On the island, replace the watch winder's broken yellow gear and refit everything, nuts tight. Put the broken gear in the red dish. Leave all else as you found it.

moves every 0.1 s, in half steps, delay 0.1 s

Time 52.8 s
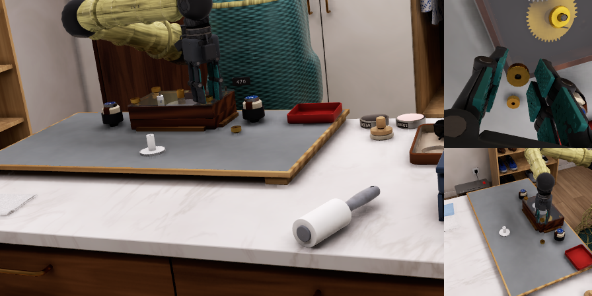C516 R475601713500600500594500534036e388550795

R502498501498602499500
R500498500498602499500e506474509
R500498500500602500500
R502500501500600500500e510470509
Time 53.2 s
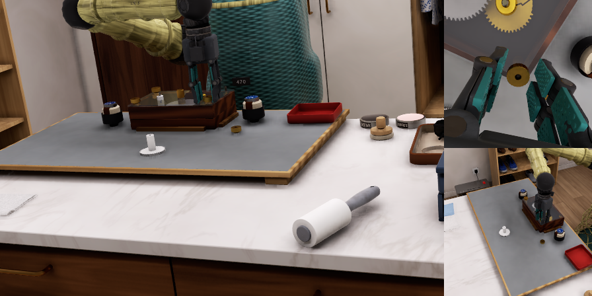C516 R475601713500600500591500458036e389545797

R502500501500604500500
R500498500500606500500e512468511
R500498500500606500500
R500500500498606499500e514466512
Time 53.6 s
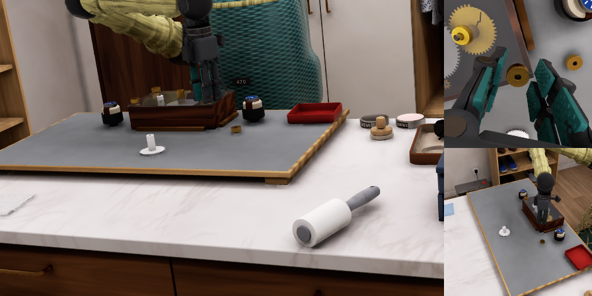C516 R475601713500600500533500406036e392537800

R500498500498606499500
R500498500500606500500e518464512
R502498501500606500500
R502500501500606500500e523464513
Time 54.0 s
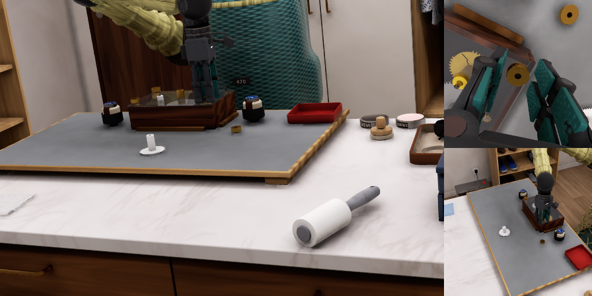C516 R475601713500600500454500411036e397529803

R500498500500604500500
R498498499498606499500e529460515
R500498500500608500500
R502498501500610500500e535458516
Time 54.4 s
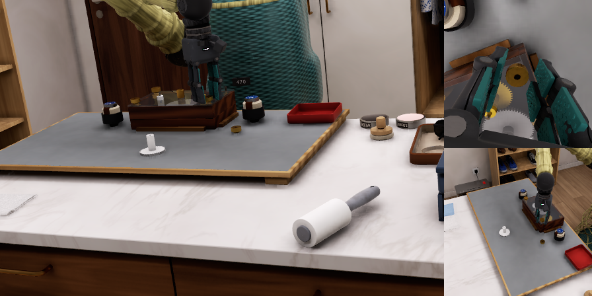C516 R475601713500600500404500472036e403520806

R503498499498610499500
R500500500498610499500e541458518
R499498502500610500500
R500498500500610500500e551458517
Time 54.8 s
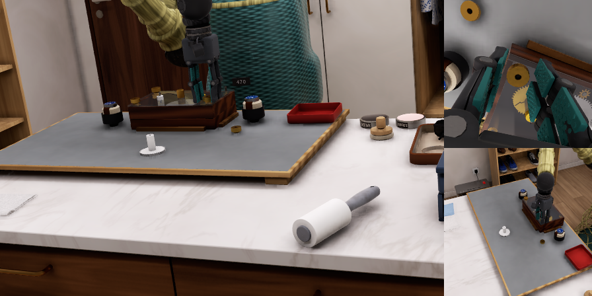C516 R475601713500600500416500554036e412510810

R503498499500612500500
R500498500500612500500e558460518
R500498500498610499500
R500498500498610499500e566464520
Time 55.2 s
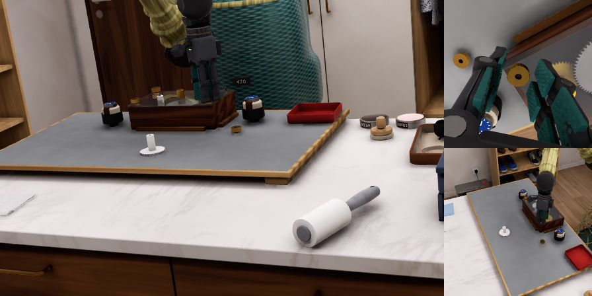C516 R475601713500600500486500599036e426501814

R502498501500610500500
R502498501500610500500e575472517
R502500501500610500500
R500500500498608499477e578480514
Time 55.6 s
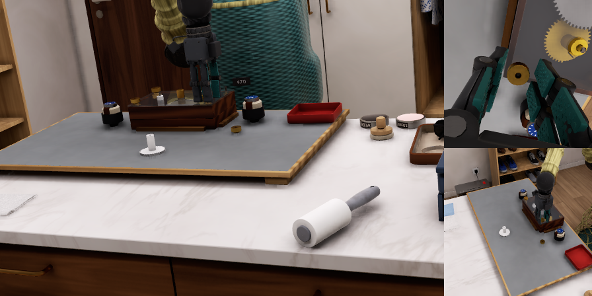C516 R475601713500600500565499576036e442495818

R500498500497574501500
R500498500499528502500
hold
R500498500500496500500
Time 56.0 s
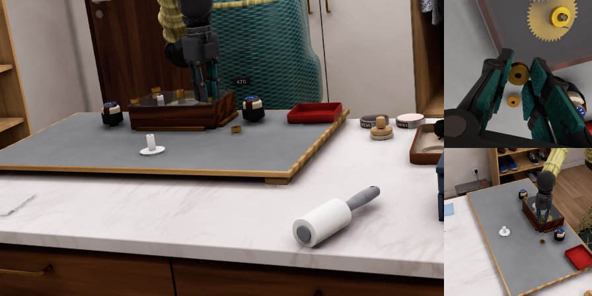C516 R475601713500600500586500551023e450493819

R500500500500460500500
R500500500502416501500e434514487
R500500500502394501500
R500500500500390500500e415528483
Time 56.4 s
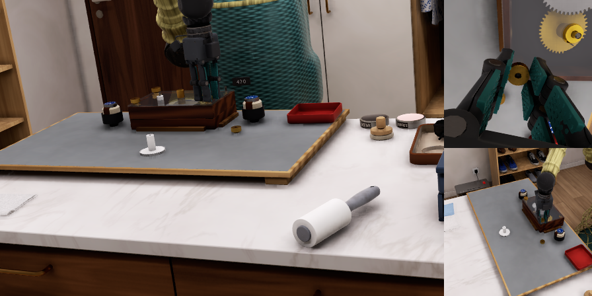C516 R475601713499600500549500587023e439496817

R500500500500388500500
R500500500501388498500e421536481
R500500500503388499500
R500500500502388501500e430544479
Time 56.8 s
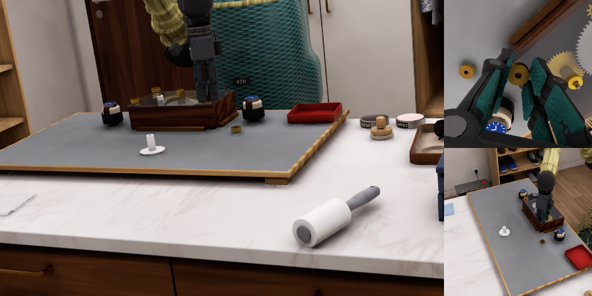C516 R475601713500600500466500594023e423503813

R500502500502388501500
R498502499503390499500e440548479
R498502499503390499500
R498502499503388499500e450548481
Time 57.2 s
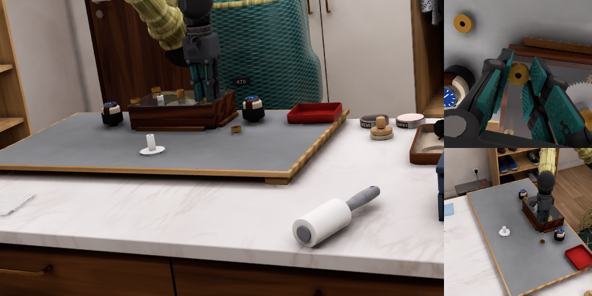C516 R475600713500600500407500537023e410513809

R501502498500388500500
R501502498500388500500e457548481
R501502498500390500500
R501502498500394500500e468544483
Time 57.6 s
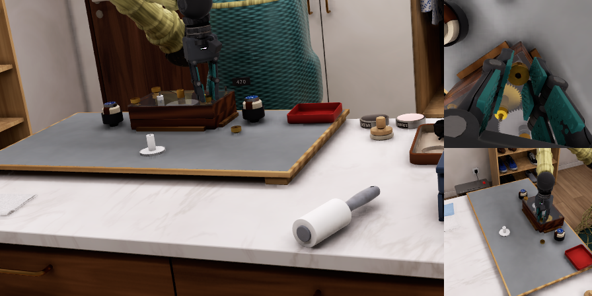C516 R475600713500600500411500454023e401522805

R501502498500394500500
R501504498500394500500e473544482
R501504498500394500500
R501504498500394500500e480542484
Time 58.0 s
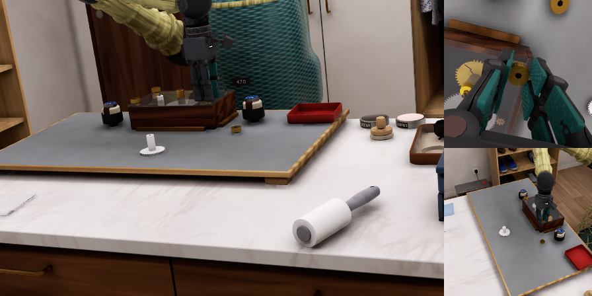C516 R475600713500600500472500404023e395531802

R503504499502394501500
R503504499500394500500e483540486
R503504499500394500500
R502504501500394500500e486538485
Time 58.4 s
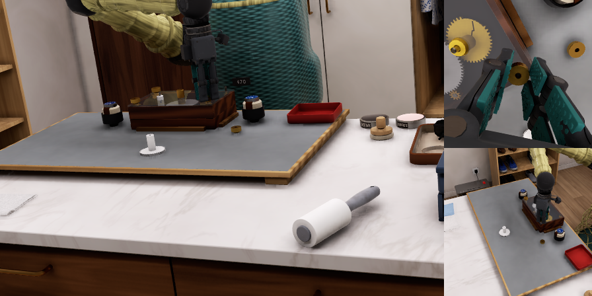C516 R475600713500600500550500414023e391539799

R502504501500394500500
R502504501502396501500e489536488
R502504501502400501500
R502504501502400501500e493532488
